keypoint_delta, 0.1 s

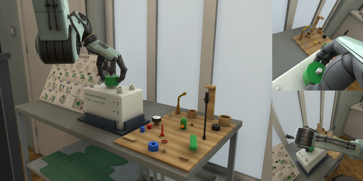R -105 190 986, 4 99 16, 96 0 -28, 56, tips 19 18 149, 32 93 150, 8 94 150, -14 52 67. Base. Camera 385, 0 24 97, 100 1 0

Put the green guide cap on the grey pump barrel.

R505500499481501484499501518t500497500i500503500m500503500r500500500 B500500500
